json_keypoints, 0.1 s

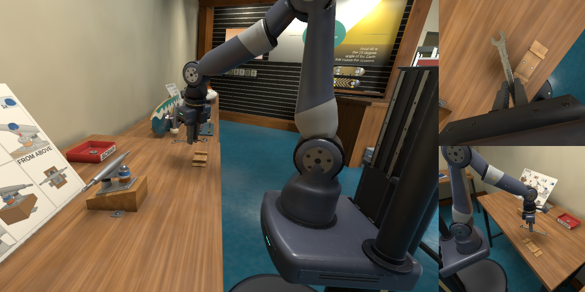R 409 -187 97, 6 -17 -98, -62 -78 9, 13. Base. Camera 319 515 323, -1 -95 -33, -100 -2 7
{"arm": {"points": [402.1, -167.4, 215.1, 419.9, -174.2, 95.5, 399.0, -200.2, 98.5]}, "base": [0.0, 0.0, 0.000]}

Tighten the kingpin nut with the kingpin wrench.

{"arm": {"points": [411.1, -165.8, 227.8, 424.3, -164.6, 108.1, 417.0, -183.4, 108.8]}, "base": [0.1, -0.2, 0.000]}
